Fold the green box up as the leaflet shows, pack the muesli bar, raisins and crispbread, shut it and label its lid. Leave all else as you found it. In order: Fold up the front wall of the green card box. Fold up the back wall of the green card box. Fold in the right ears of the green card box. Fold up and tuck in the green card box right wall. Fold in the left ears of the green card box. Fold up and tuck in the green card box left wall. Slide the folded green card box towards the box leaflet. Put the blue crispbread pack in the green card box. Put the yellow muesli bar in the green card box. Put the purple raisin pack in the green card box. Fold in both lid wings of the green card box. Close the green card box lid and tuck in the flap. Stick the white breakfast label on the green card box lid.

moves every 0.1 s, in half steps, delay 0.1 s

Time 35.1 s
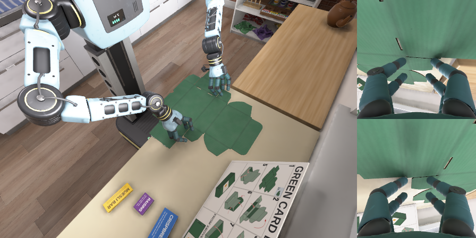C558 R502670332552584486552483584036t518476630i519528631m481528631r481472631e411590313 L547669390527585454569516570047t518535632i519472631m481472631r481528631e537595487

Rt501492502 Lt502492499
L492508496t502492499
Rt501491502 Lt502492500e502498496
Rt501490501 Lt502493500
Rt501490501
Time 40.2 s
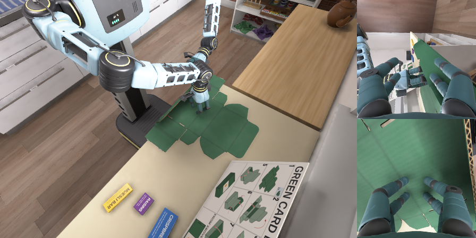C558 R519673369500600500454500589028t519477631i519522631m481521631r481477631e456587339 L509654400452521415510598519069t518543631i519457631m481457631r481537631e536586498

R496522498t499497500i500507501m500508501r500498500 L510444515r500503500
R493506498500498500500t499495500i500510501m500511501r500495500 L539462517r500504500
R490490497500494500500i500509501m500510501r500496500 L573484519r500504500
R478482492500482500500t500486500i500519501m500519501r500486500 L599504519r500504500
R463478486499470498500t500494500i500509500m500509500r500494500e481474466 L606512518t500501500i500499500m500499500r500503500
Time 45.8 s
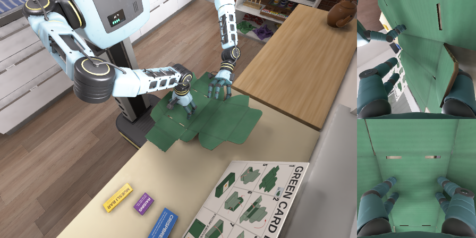C558 R500673365500600500421500561080t519453632i519549631m481549631r481453632e445581326 L540663373469544416564575515073t519545631i519455631m481455631r481548630e541588475

Rt500498500i500501500 L475504510500520462500r500492501
Ri500501500 L477504510499522460500r500492501
Rt500498500 L477504510499522460500r500492501
L479506512499522460500r500491501
Ri500501501r500498500 L480508511499522460500t499500500r500490501
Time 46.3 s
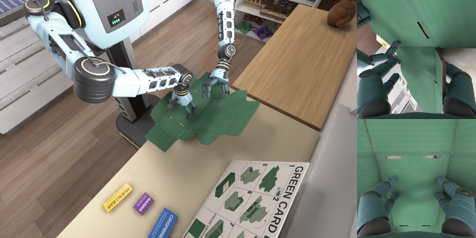C558 R500673365500600500421500561080t519452631i519548631m481548631r481452631e445581326 L535665376470552420585552503071t519542631i519455631m481455631r481548630e542586477

L482508512499522460500r500489501
Rt499498500 L481508512499524460500t499501500
Rm500499501 L481508515501524459500t500502500r500488501
Rt499497500 L480510516501524459500r500487501
L476510519499522460500t500502500r500486501
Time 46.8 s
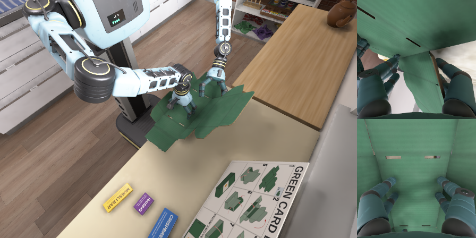C558 R500673365500600500421500561080t518452631i519548631m481548631r481452631e445581326 L533667379475560424596524488072t519543631i519455631m481455631r481548630e542583479

L472510522499524460500
L467510526500522464500r500485501
L464510531500516474500t500501500r500485501
L464512529502510486500r500485501
L475518520
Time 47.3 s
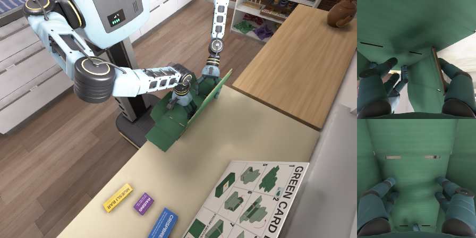C558 R500673365500600500421500561080t518452631i519548631m481548631r481452631e445582326 L528668385481565426597499474074t519545631i519455631m481455631r481544631e542581483

Rt500498499 L485524510
L491528505t500498500r500490500
Rt500498500 L491530505t500497500
Rt500501500 L491530505r500491500
Lt500496500
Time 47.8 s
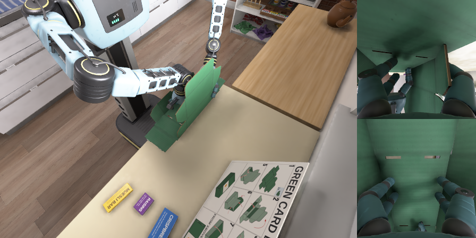C558 R500673366500600500421500561082t518450631i519548631m481548631r481452631e445582327 L527670387481565426596498473076t518548631i519456630m481455631r481543631e542582483

Rm500500501
Rt500502501 Lt500495501i500499502r500492500
Lt500494501
R497518500t501499501i500505500m500503501r500495501 Lr500493500
R497506500m500503500 Lt501493500i500499502
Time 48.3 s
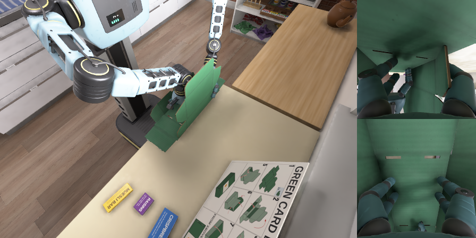C558 R500673366500600500421500561081t518451631i519548631m481548632r481452631e445582326 L527670387480565427596500473075t518547631i519456630m481455631r481542631e542582482

R496486501t500503500i500498500m500497500r500504500 Lr500494500
R496462501t500506500i500490500m500494500r500509500 Li500499502
R493434501500502500500e492460486 Lt501493501r500496500
R490422500506508501500t500504500m500494500r500508500e481456479
R488428494511516501500t500504500i500496500r500504500e469466474 Lt501493501i500499502r500497500
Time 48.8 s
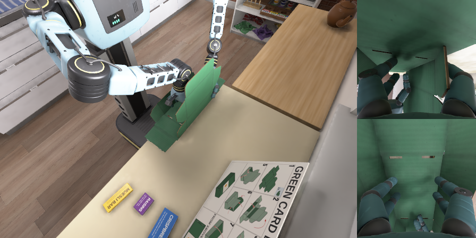C558 R498664366500600501422500562070t519456631i519542631m481542632r481459632e443576324 L527670387479565427596501473075t519546631i519455631m481455631r481542631e542582482

R486448488520526502500t500504500m500497500e458482469 Lt500492501i500499503r500498501
R484470480524532504500t500504500i500496500m500496500r500504500e454498470
R484486477527534505500t500504500i500496500e453508473 L489528506498500491500r500498500
R484492477527534505500t500505500i500496500m500496500r500504500e453514476 L490528503t500491500r500498500
R484496477528536503500t500505500i500495500m500496500r500504500e451514477 Lt500496500i500502500m500504500r500496499
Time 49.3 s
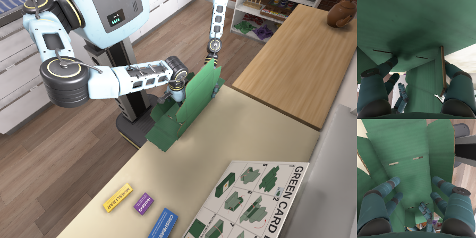C558 R495656362500598518438486578059t519462631i519537631m481538632r481463632e433575317 L527670387479565427596501473074t518546631i519456632m481455631r481543632e542582483

R484496477528536503500t500505500i500495500m500495500r500505500 Lt500494500i500508500m500510500r500492500
R484496477528536503500t500505500i500495500m500495500r500505500 Lt500491500i500514499m500515500r500486499
R484496477527536505500t500505500i500495500m500495500r500506500 Lt500493500i500510500m500509500r500490500
R485496478525536503500t500505500i500495500m500494500 Lt500495500i500507501m500502500r500493500
R485496478525536503500t500505499i500494499m500494499r500506499 Lt500497500i500505501m500496500r500496500
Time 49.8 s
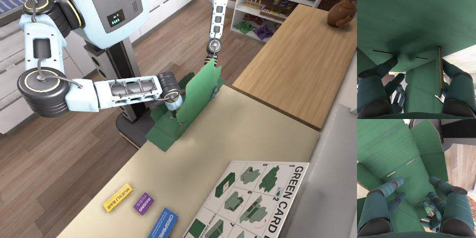C558 R492655358506592538463467587045t519469631i519531632m481531632r481470632e421578313 L527670387480565427596501474074t518546631i519456630m481467631r481542631e542582483

R483496478527534502500t500503499i500498499m500497499r500502499 Li500504501m500494500r500497500
R483496478528534503500t500504499i500493498m500493498r500507498 L491526505t500498500i500502501m500494500r500498500
R483498478528536503500t500503500i500497500m500496500r500504500 Lm500495500r500498500
R485496478527536505500t500504500i500496500m500496500r500504500 Lt501498500i500500501m500496500r500498500
R485498478527536505500t500504501i500497501m500496501r500503501 Li500500502r500498500
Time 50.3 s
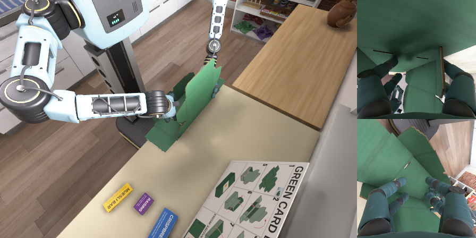C558 R488653353517583553488448585034t519475631i519525631m481524631r481476631e409581311 L526670387480565427597501474075t518548631i519457629m481460631r481545631e542582483

R485496478525534503500t500504500i500496500m500496500r500504500 Li500499502m500498500
R484496480527534502500t500504500i500496500m500495500r500504500e453502499 Lt500498501
R484496480528536503500t500505500i500496500m500495500r500505500 Lr500498501
R484496480528536503500i500496500m500495500r500505500 Lm500499500
R484498480527536505500t500504500i500496500m500495500r500504500
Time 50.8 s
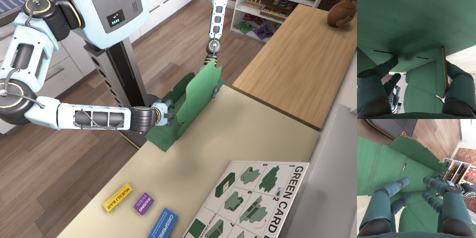C558 R485652349530572562510433573023t519481631i519520631m481519631r481481631e400582311 L526670387480565427596501474075t518549631i519457629m481458631r481546631e542582483

R482498481525536503500t500505500i500496500m500495500r500505500 Lt500495500i500502502m500502500r500494500
R480496485526536500500i500496500m500495500r500505500 Lt500493500i500506502m500507500r500489500
R471496492525536496500t500504500i500496500m500495500 Lt500492500i500507502m500508500r500488500
R470496498518530494500t500505500i500496500m500495500r500505500 Lt500494501i500505502m500504500r500492500
R480498501509518495500i500496500m500495500r500505500e453512514 Lt500496501i500504502m500499500r500495500
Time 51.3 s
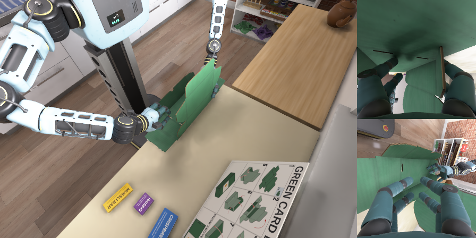C558 R480651345549559564528419552010t519488631i519514631m481511631r481488631e385583313 L527670387479565427596501474075t518547631i519456630m481464631r481543631e542582483

Rt500505500i500496500m500495500e471528515 Li500502501m500496500r500497500
Rt500505500i500501500m500495500r500505500e480538516 Lt500497500m500496500r500497500
Rt500505500m500496500r500505500e482538516 Lt500497500i500500501m500496500r500498500
Rt500501499i500498499m500498499r500502499e482542519 Lt500498500i500500502m500497500
Rt500503498i500491498m500493497r500507497e483544521 Lm500497500
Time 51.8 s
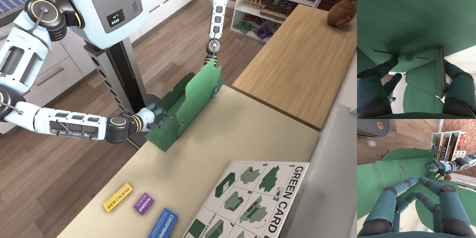C558 R479651345552557564529418550002t519495631i519513631m481507632r481493631e380590316 L526670387480565427597501474075t518548631i519457629m481459631r481545631e542582483

Rt500503499m500492497e486548524 Li500499502r500498500
R501500502t500503499r500507497e487550528
Rt500502500i500497499m500495498r500505498e488556533
Ri500497499m500495498e490562539 Lr500498501
Re493570546 Lm500499500
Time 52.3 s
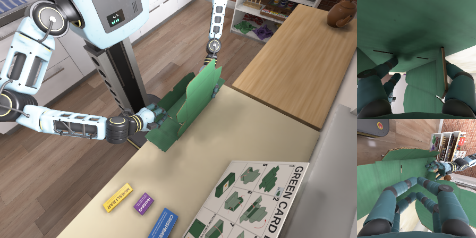C558 R479651346551557564529418550000t519495631i519508630m481506631r481493631e377602323 L526670387480565427596501474075t518548631i519457629m481458631r481546631e542582483

Rt500502499e498574555
R483502514495504491500i500496499e469548555 Lm500501500r500496500
R456502535488506479500r500505498e427504550 Lt500496500i500501502m500502500r500494500
R438502554480504468500 Li500502502m500503500r500493500
R431500565474502464500 Lm500502500r500494501
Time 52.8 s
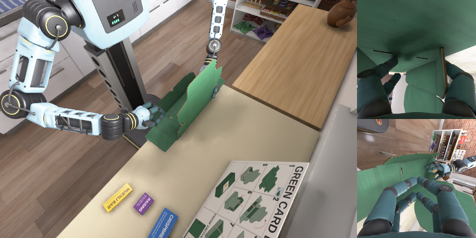C558 R473651350559555559522419554000t519495631i519508631m481506631r481493631e366609334 L526670387479565427596501474075t518548631i519457629m481459631r481546631e542582483

R432502566474500464500m500496498 Li500501502m500501500r500496501
R432506566474500467500r500504498 Lt500497501i500500502m500499500
R438528557478500472500 Lr500497500
R445556543481500476500 Li500499502m500498500
R463582524489498486500 Lm500499500
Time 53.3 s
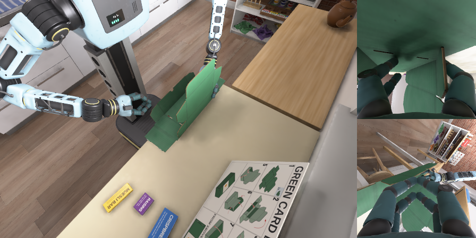C558 R458655363573549548502428569000t519495631i519508631m481506631r481493631e348602350 L526670387480565427597501474075t518549631i519457630m481459631r481546631e542582483

R479598506495498494500 Lt500495500i500501502m500501500r500494500
R506600488m500496498 Lt500494500i500503502m500504500r500492500
R529592472 Li500504502r500491500
R546558461 Li500503502m500502500r500494501
R551520452r500504498 Lt500496501i500501502m500499500r500496501
